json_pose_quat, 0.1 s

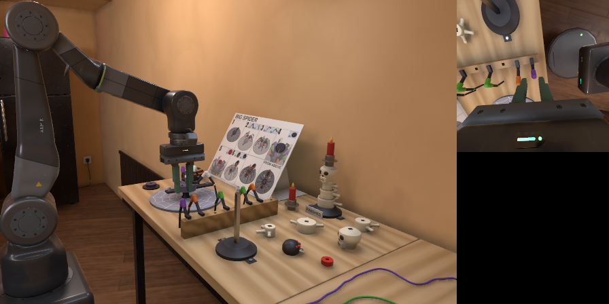R 419 -107 128, 0 -5 -100, -100 9 0, 24. Base. Camera 20 -908 427, 55 81 -22, 83 -56 2
{"arm": {"position": [0.419, -0.107, 0.128], "rotation": [0.017, 0.674, -0.738, 0.019], "gripper": 0.024}, "base": [0.000, 0.000, 0.000]}

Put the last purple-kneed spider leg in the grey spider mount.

{"arm": {"position": [0.417, -0.110, 0.123], "rotation": [0.022, 0.703, -0.711, 0.023]}}
